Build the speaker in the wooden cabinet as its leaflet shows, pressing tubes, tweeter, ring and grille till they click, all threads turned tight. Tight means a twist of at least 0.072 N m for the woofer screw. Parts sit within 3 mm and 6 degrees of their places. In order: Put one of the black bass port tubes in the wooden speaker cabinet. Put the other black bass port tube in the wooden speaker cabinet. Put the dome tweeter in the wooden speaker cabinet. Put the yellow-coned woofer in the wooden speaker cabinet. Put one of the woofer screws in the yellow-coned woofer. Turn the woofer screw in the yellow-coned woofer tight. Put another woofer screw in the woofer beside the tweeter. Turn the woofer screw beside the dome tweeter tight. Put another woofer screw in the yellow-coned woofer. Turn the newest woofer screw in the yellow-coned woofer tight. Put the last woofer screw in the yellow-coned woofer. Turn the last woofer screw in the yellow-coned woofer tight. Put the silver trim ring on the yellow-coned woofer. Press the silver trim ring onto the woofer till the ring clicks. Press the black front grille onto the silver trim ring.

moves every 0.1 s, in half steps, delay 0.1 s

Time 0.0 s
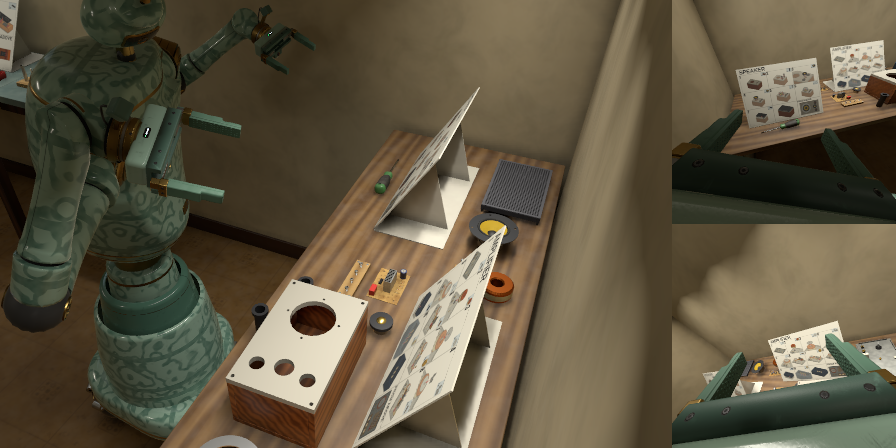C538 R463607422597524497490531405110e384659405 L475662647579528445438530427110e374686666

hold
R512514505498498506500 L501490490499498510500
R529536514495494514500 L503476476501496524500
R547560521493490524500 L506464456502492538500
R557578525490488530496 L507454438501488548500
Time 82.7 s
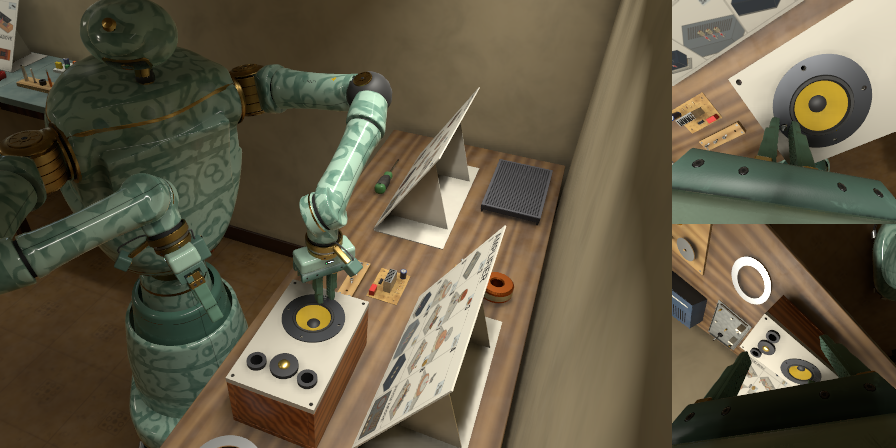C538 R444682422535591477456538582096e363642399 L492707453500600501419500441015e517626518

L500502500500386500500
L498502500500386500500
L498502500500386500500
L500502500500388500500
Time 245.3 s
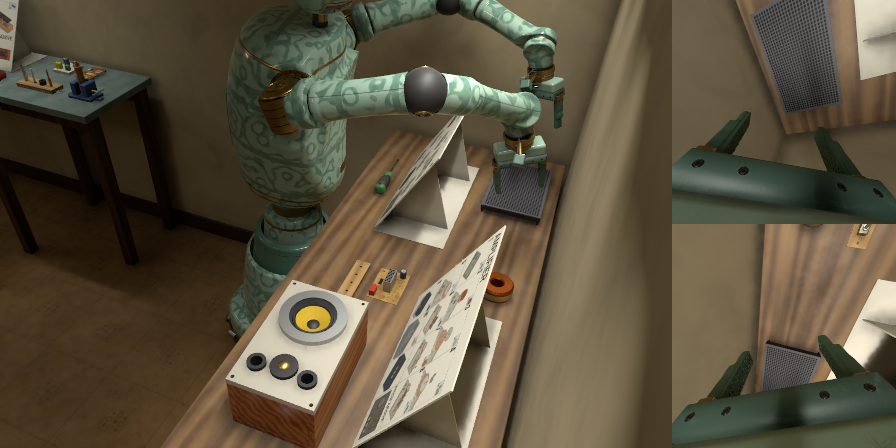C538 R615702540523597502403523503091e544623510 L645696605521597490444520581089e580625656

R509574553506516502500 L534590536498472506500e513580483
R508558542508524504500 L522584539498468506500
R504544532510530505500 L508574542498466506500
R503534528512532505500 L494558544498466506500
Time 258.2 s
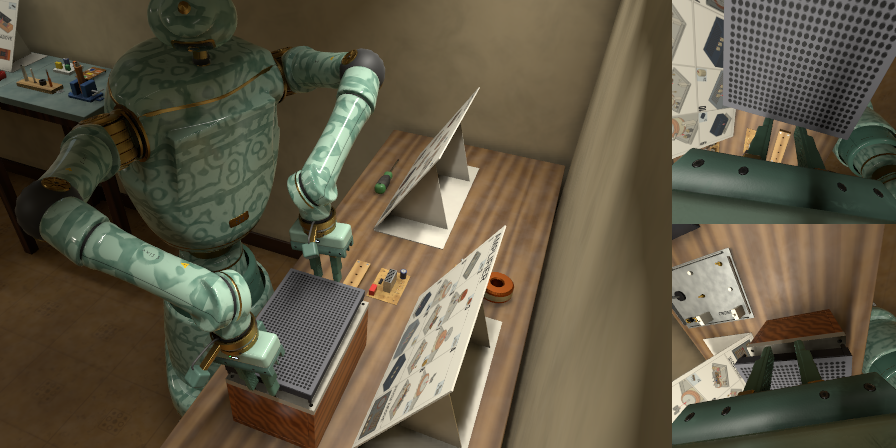C538 R469697391522598502411519540030e394625420 L494699459513599498409512540030e513616523

R512510535 L492502494
R510512531510502495500 L494506494
R511512527 L492508492
R509510524 L493506488
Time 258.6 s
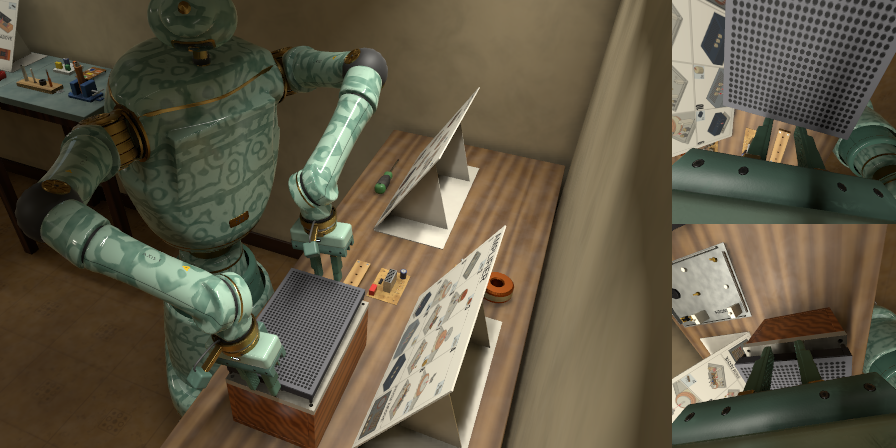C538 R469700393523597503411520541030e394627420 L494701461512599497409512540030e515617524

R509506523 L493502486
L493498486
hold
hold
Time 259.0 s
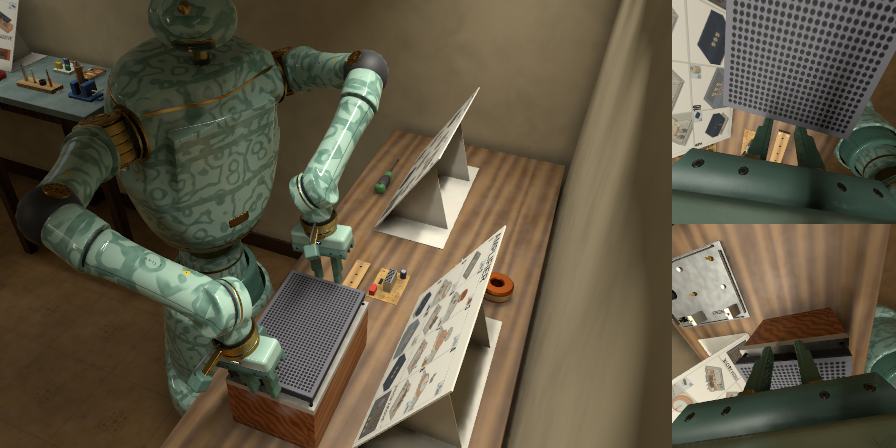C538 R469701393523597503411520541030e393628419 L494702461512599497409512540030e515617524

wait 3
R509498523508502496500 L493500486
L495502486492502500500
R509500523 L495502486
R509502523 L493500488
R509502523 L493500488
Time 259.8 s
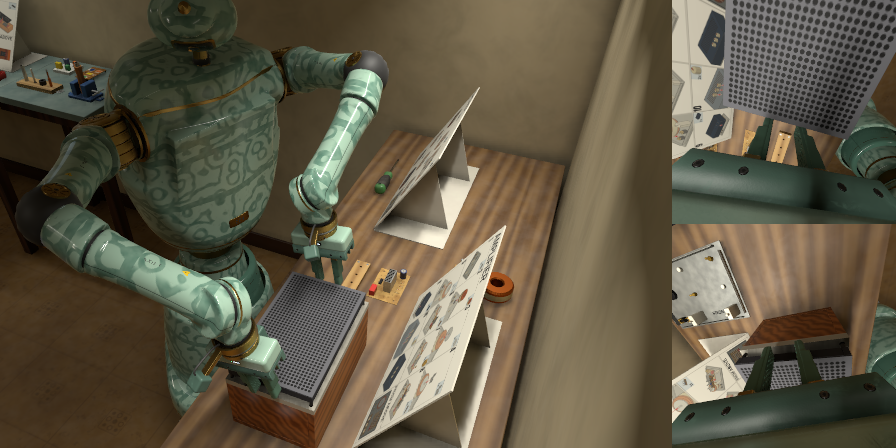C538 R469702393523597503411520541030e393628419 L495703461513599497410513541030e515618524

R509502523 L493500486
L493500486
R509500523
L491498487
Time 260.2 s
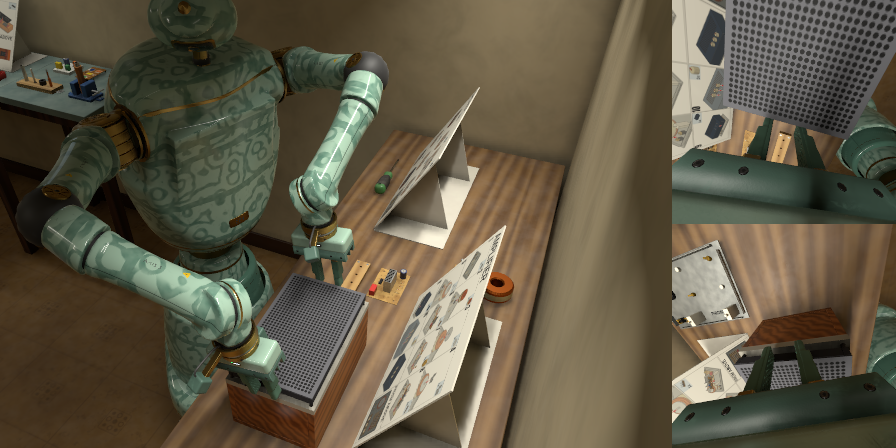C538 R469703393523597503411520541030e393628419 L495704461513599497410513541030e515618524

hold
hold
hold
R509502521 L493500486
R509504521 L493502486
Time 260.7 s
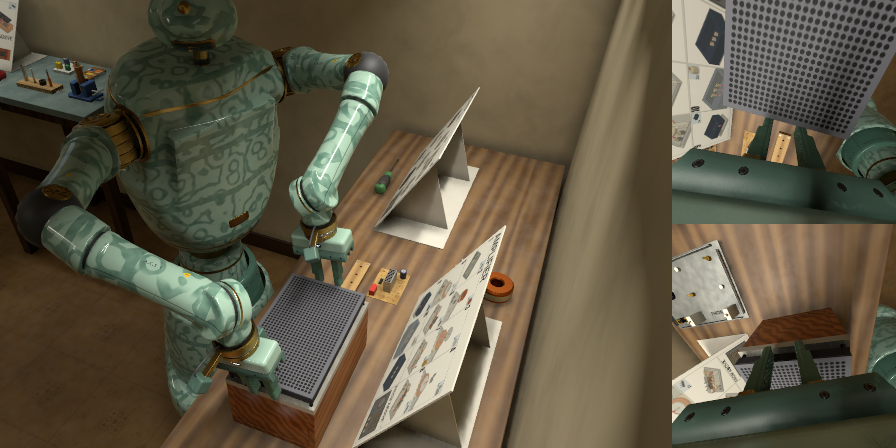C538 R469703393523597503411520541030e393628419 L495705461513599497410513541030e515618524

R509506523 L493504486
R509506523 L491504485
R509506523 L491504485
R511506523 L493502486494500502500
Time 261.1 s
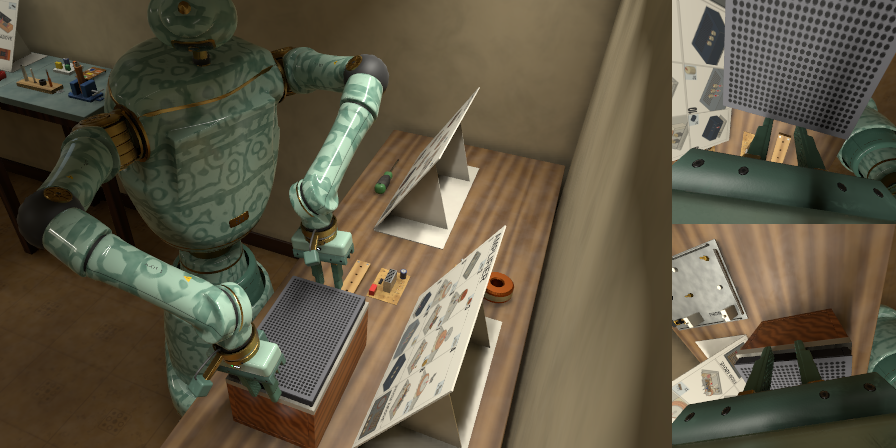C538 R469705393523597503411520541030e394629419 L495706461513599497410513541030e515619523

R511506523 L493504486
R509508523 L493506486
hold
hold
R509512523 L493508486
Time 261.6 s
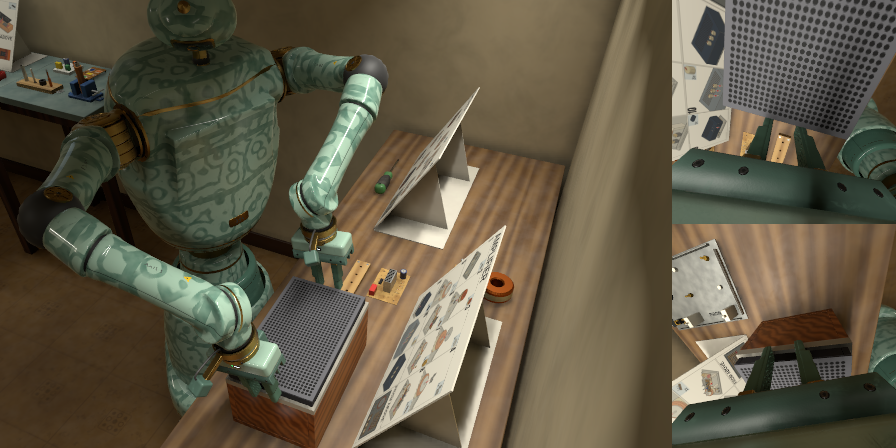C538 R469705393524597503411520541030e394629419 L494706461513599496410514541030e515620523

R509514523 L493510486
hold
hold
R507504514 L495500490
R504496508 L496492494
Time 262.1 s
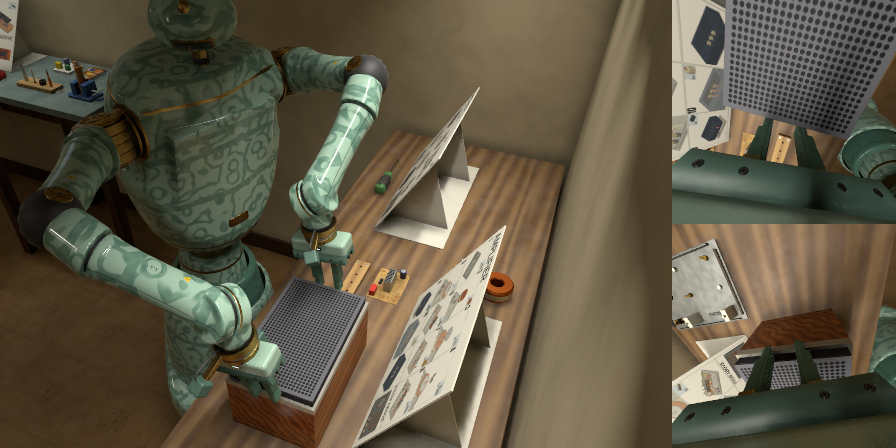C538 R469705394524597503411520541030e394630419 L495707461513599496410514541030e515620523

R500492500 L500490502
R496486494502502496500 L502484508
R490470495498502498500 L501468512494500502500
R490452503494502498512 L503450514492500502512
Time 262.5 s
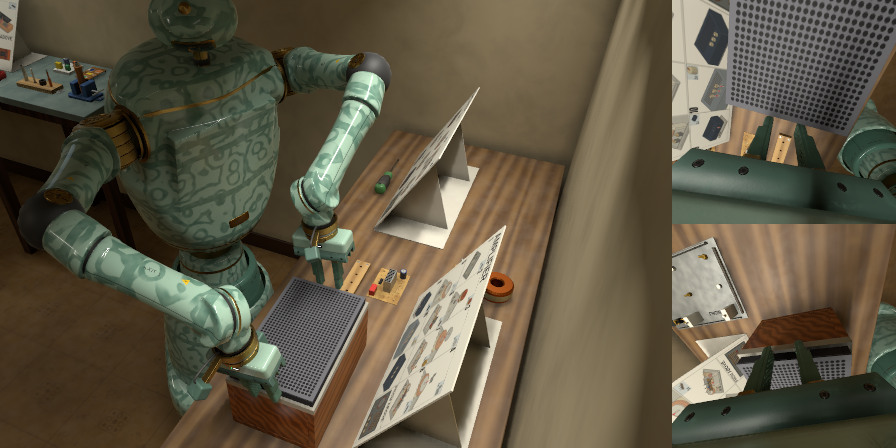C538 R469703393524597505412520542030e392628419 L495704462512599494410514541030e517617526

R479436517482506499500 L506436528482502501500
R467426526470508498512e431458510 L510428541472504501521
R462422534464508498500e429466512 L511422549468504498500
R462426532464510498507e439476513 L509424549468504498507
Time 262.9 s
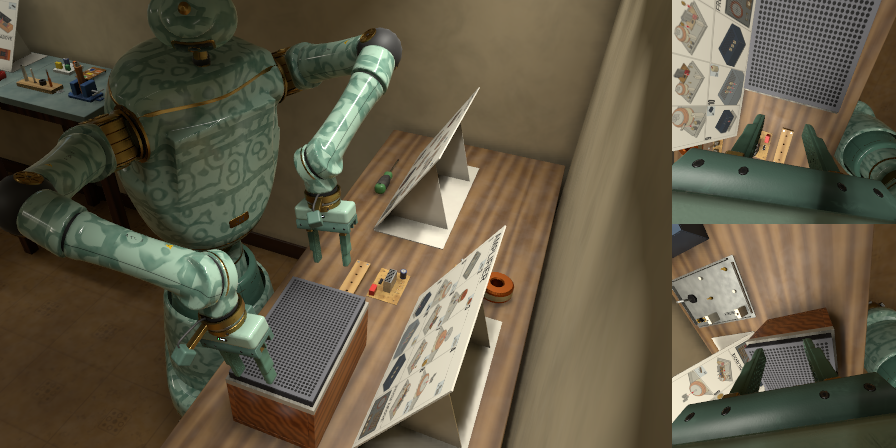C538 R464689397526596488414529542053e379620421 L497690469512597477410520540053e525605542

R467436526468508498500 L508438540472504501500
R473452521476506501500 L508454530480502501500
R485472511488504501500 L505474516488500499500
L500492506496500500500
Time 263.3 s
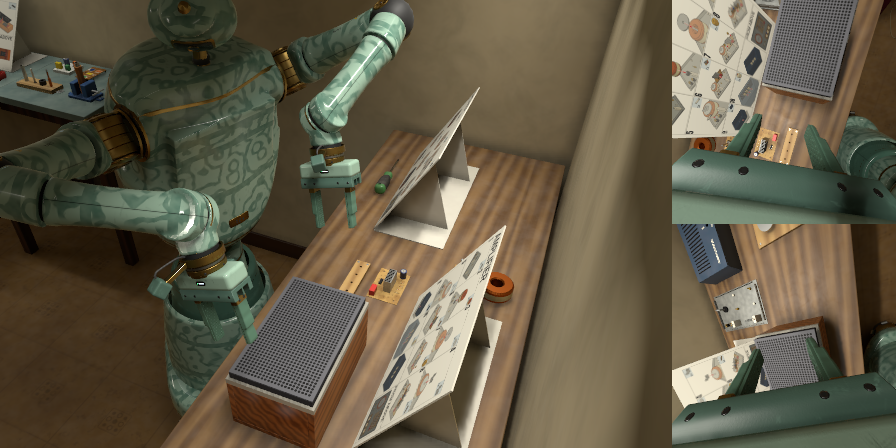C538 R457676402526591467417538540060e372616424 L499677477511590459411528537060e530600557

hold
hold
hold
R500498502498500500500
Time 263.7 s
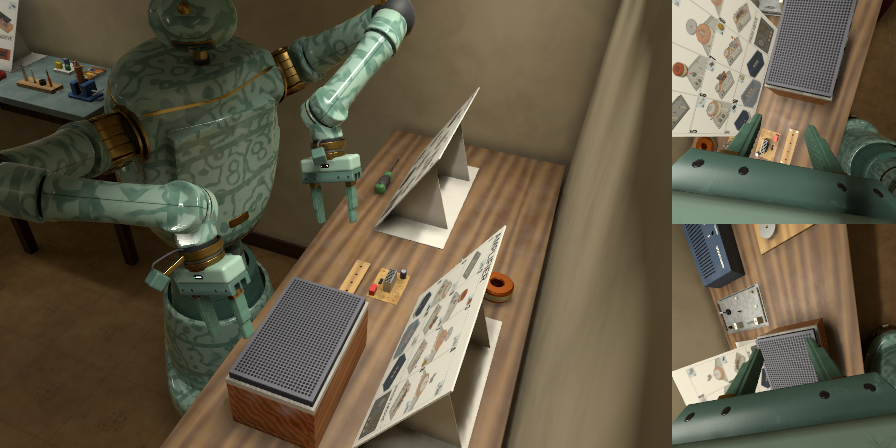C538 R457676402526591467417538540060e372616424 L499677477511590458411528537060e530600557

R500500500
hold
hold
L500498500
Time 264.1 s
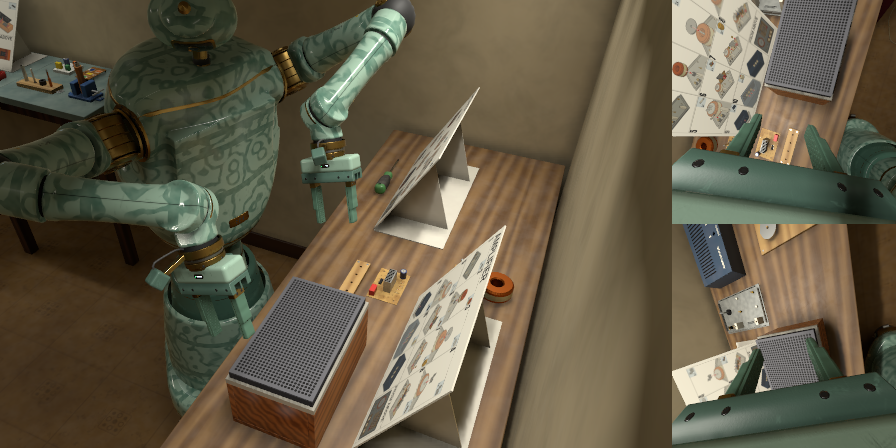C538 R457676402526591466417538540060e372616424 L499677477511590458411528537060e530600557

hold
hold
hold
hold
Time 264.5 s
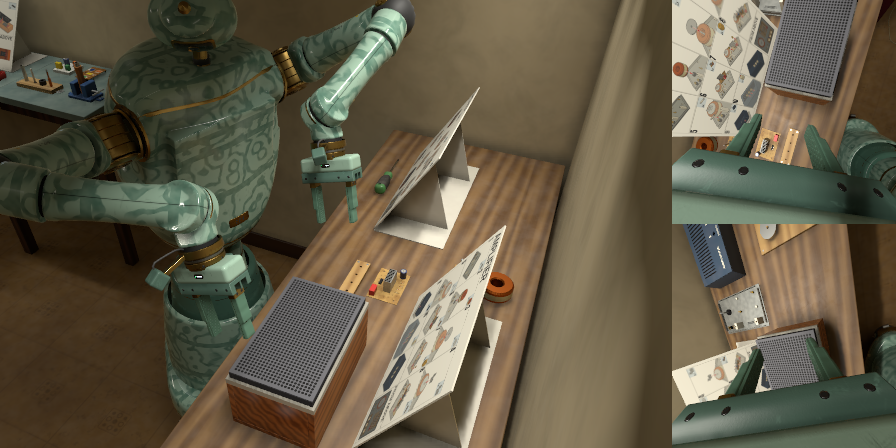C538 R457676402526591466417538540060e372616424 L499677477511590458411528537060e530600557

hold
hold
hold
hold
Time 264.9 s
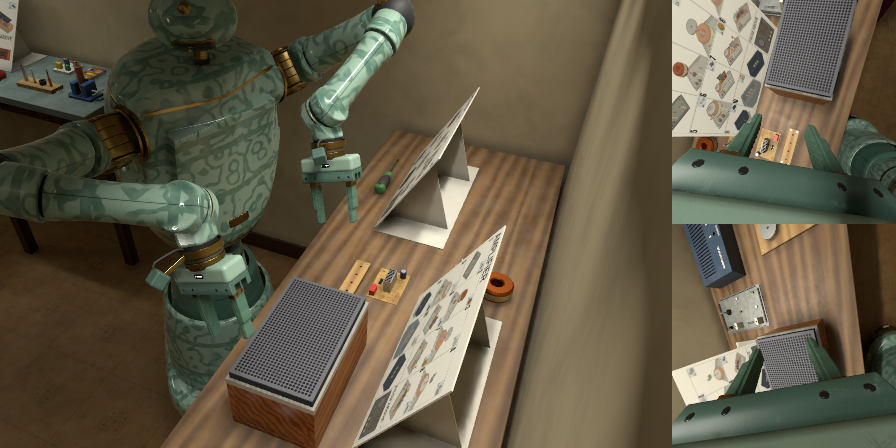C538 R457676402526591466417538540060e372616424 L499677477511590458411528537060e530600557

done
